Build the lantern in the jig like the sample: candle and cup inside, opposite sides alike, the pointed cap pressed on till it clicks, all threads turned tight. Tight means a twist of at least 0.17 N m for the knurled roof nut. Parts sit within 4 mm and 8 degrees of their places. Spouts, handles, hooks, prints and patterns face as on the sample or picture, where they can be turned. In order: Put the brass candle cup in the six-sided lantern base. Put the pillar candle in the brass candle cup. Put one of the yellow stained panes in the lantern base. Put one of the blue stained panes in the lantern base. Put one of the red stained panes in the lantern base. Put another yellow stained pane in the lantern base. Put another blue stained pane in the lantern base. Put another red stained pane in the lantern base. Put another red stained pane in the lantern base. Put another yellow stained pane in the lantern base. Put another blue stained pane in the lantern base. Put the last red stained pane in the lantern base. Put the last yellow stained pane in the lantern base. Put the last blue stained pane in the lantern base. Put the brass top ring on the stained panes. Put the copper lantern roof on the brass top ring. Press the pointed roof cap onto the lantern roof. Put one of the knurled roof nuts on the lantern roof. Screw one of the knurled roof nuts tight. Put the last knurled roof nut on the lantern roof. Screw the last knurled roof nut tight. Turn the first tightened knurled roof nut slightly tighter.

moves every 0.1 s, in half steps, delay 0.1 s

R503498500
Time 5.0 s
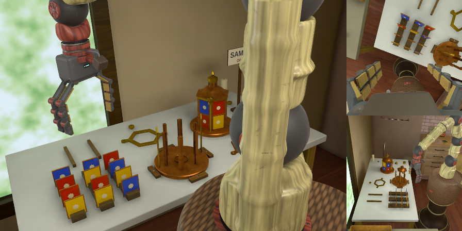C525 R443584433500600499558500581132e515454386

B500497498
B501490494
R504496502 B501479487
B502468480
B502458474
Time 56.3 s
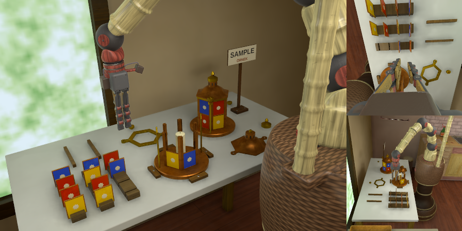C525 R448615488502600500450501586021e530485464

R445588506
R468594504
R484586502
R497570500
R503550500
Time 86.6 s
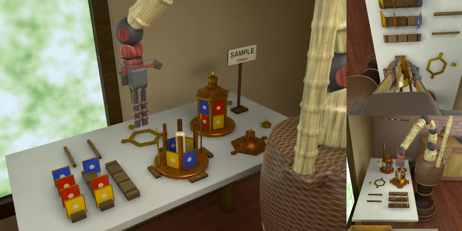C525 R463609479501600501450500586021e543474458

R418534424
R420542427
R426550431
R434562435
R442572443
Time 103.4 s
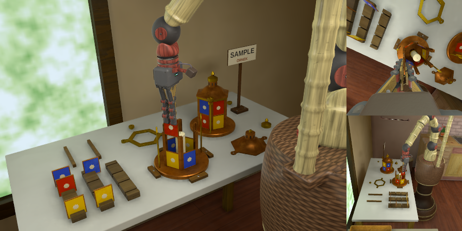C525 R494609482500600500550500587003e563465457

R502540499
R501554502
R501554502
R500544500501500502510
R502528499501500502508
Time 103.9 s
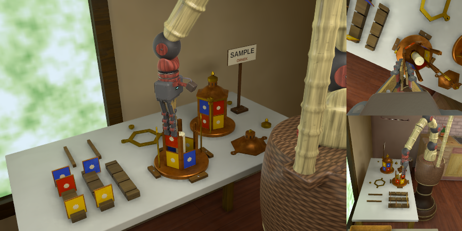C525 R494621482501600500550500587003e556470459

R502514499
R502504499
hold
hold
hold
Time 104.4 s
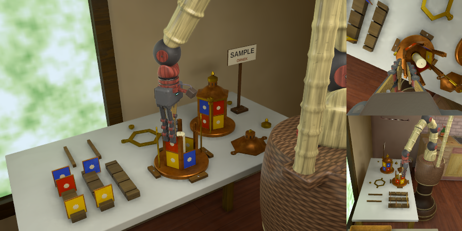C525 R494624482500600500550500587014e554471460

hold
hold
R503482500
R502464499500500500507
R496436495498498501500
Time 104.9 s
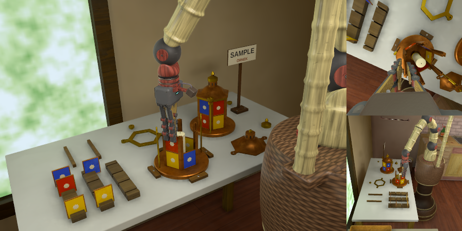C525 R494621482500600500550500587014e556470459

R490422487500492500500
R470428473500482500500
R449450456500472500500
R432478446499464498500
R428498444499460498500
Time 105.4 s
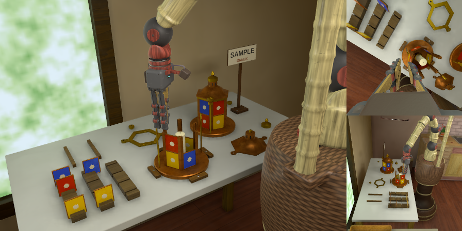C525 R484607474500600500533500594021e558466454

R431512444500458500500
R434518445500458503500
R435524444500458503500
R435528446498458501500
R435534446498458501500
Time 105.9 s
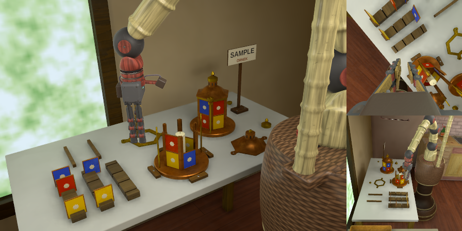C525 R466613460501600500497500600021e544473450

R436538448500460503500
R439542448500460503500
R443544450500458503500
R444550452498460501500
R448554457498464501500
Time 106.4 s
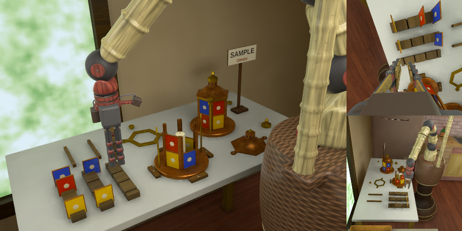C525 R450625447501600500462500592021e529485444

R455560464500472503500
R467562472500482503500
R485556484500492503500
R496544495
R504526502
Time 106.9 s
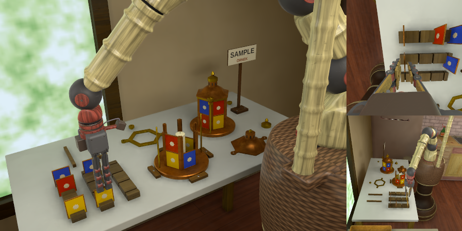C525 R442640441500600500448500586021e519497441

R504510502
hold
R504498499
hold
hold
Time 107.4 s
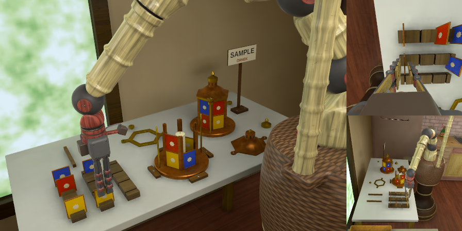C525 R442642441500600500449500586021e518498441

R503500500500502500479
R503502500500504500500
hold
hold
hold
hold
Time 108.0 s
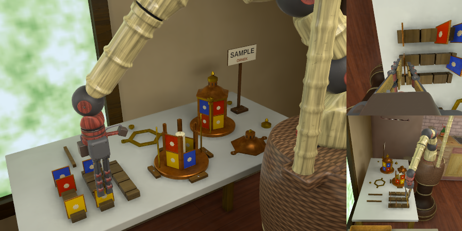C525 R442642441500600500450500587007e518499442

hold
hold
hold
hold
R503490500
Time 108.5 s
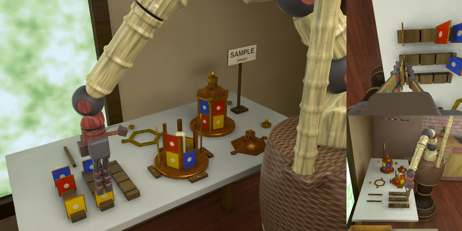C525 R442642441500600500450500587003e518499442

R503480500
R502458499
R506440501
R515426506
R530424517
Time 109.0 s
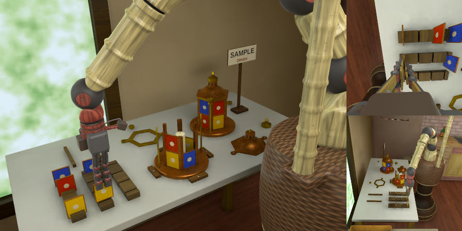C525 R443634442499600500450500587003e523492442

R554424532
R574428545
R587432553
R592438556
R594444555
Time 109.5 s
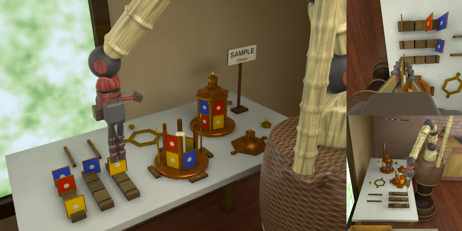C525 R458616452498600499450500587003e541476447

R595448557
R596452558
R599454559
R602458559
R600462560
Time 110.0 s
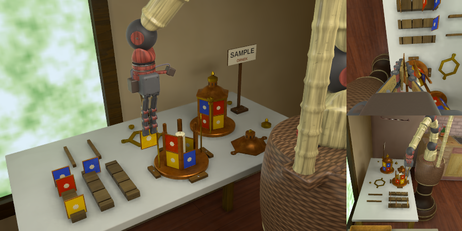C525 R482604466498600499450500587003e562464451

R600470560
R597478560502498496500
R584494549
R563508538
R536520521
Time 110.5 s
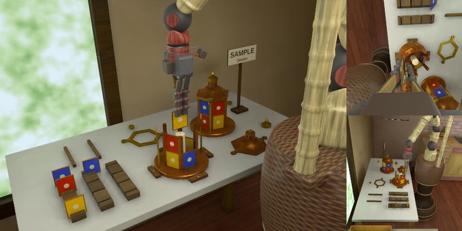C525 R505600481499600499449500586003e576459453

R514524509
R506516501
hold
R504496499
hold
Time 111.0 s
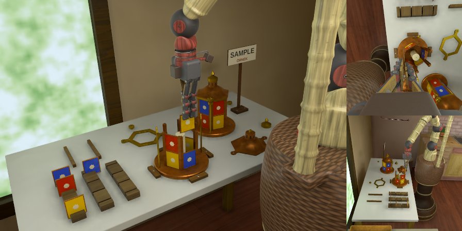C525 R507604483500600500449500586003e575460454

hold
hold
hold
hold
hold
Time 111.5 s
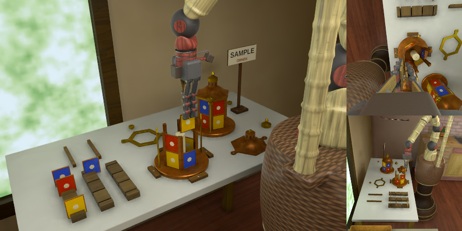C525 R507604483500600500449500586003e575460454

R503506498
R502514499
R503518500
R503514500
hold
hold
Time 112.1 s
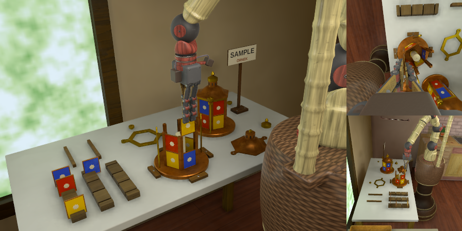C525 R507608483500600500449500586003e573461455

hold
R502508499
R502522499
R502542499
R502554499
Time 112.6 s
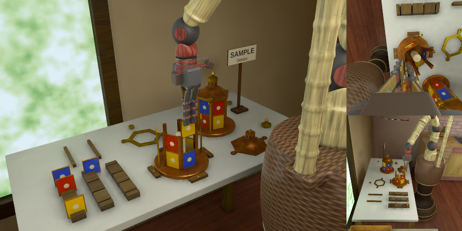C525 R508611483500600500449500586003e569463456

R502554499
R502542499501500502510
R502528499500500503508
R502516499
R502506499500500500500
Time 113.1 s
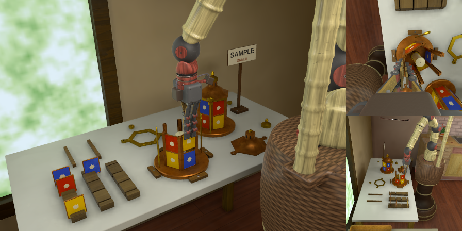C525 R508623483500600500450500586002e563468459

hold
R502496499
hold
hold
hold
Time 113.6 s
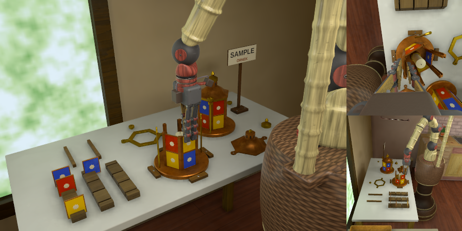C525 R507624483500600500450500586014e562468459

hold
R504482499
R502464499500500500507
R490440500
R474428499
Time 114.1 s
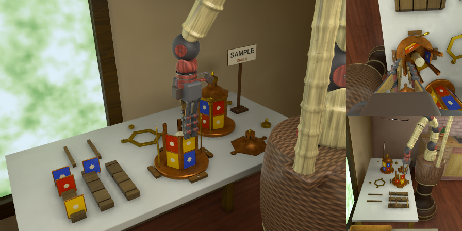C525 R507618482500600500450500586014e566465458

R439432498
R410450497
R390472497500502500500
R386486498
R386496498
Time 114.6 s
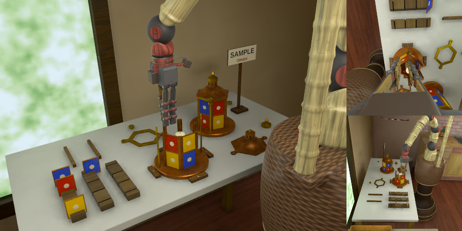C525 R484607482500600500450500587021e557467457

R388502497
R389512495500502503500
R389518495
R390526497500502503500
R390530497500502503500
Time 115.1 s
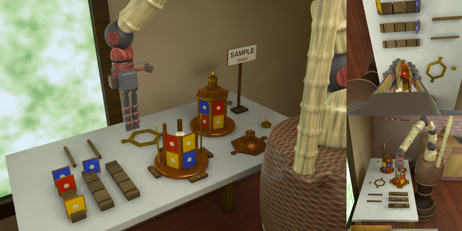C525 R452612481501600500451501587021e537479459

R393540497
R399548498
R406560498501502502500
R416570498
R439578498
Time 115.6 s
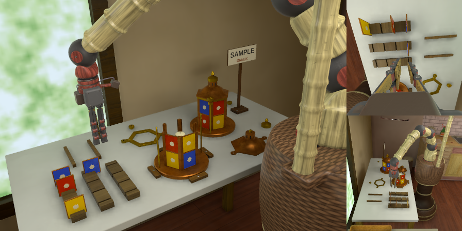C525 R429625480502600500453501588021e516500461

R462582499
R484568499
R500550500
R506528501
R506514501500500503500
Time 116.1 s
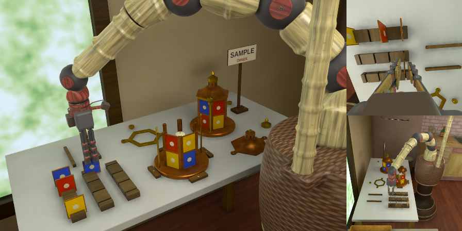C525 R424641480501600500453500588021e509512462

hold
hold
hold
R502498499501500502479
R499502498
R500502497500502500500
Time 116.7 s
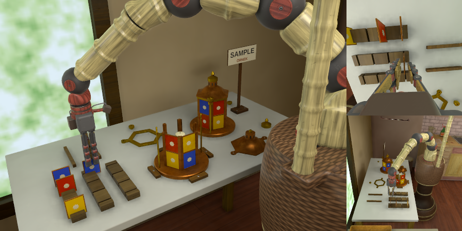C525 R423642480500600500453500588021e509513462

R502498499
hold
hold
hold
hold
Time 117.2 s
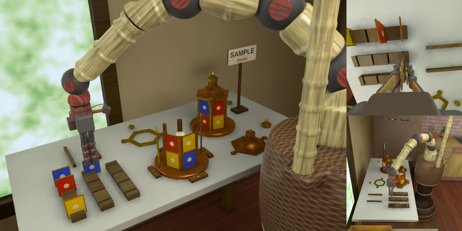C525 R423642480500600500453500588003e509513462

hold
hold
R502490499
R502480499
R503460500
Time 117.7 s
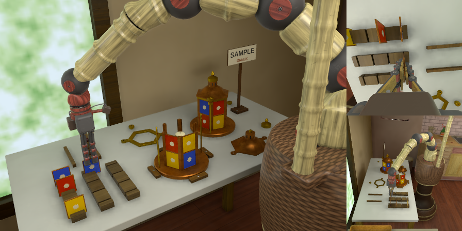C525 R423641480500600500453500588003e509512462

R506438501
R516414501500498500500
R530400503500494500500
R552400506500488500500
R573410510500482500500
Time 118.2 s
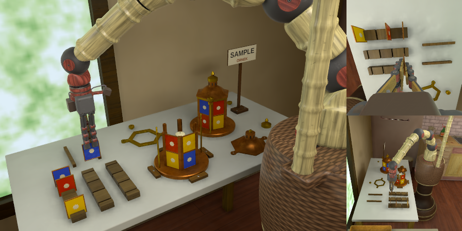C525 R430620481499600500448499586003e518497461

R587422513500472497500
R595432514500466497500
R600440513500462497500
R604446515500460497500
R606452515500458497500
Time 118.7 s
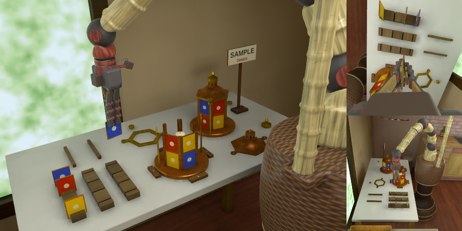C525 R451605484499600500427499568003e538478460

R609456516500456497500
R610462517500458497500
R610464517500458497500
R612470516500458497500
R614474515500458497500
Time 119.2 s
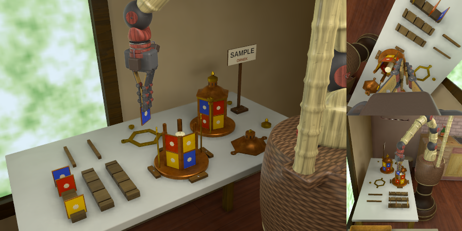C525 R478596489499600500407499537003e559465458

R614482515500458497500
R615488517500460497500
R615500517500464497500
R609512516500470497500
R587530513500478497500
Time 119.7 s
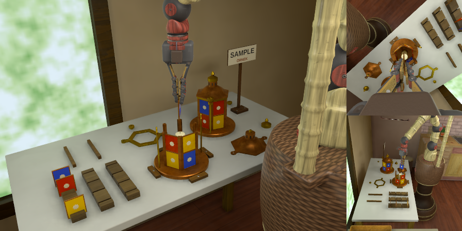C525 R506595493499600500400499506003e578458455

R562544509500486497500
R534544505
R511530502
R504514499
hold
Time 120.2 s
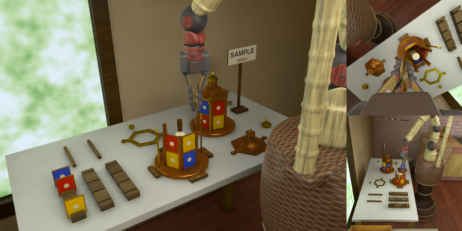C525 R514604495500600500400500500002e577460457

hold
hold
hold
hold
hold
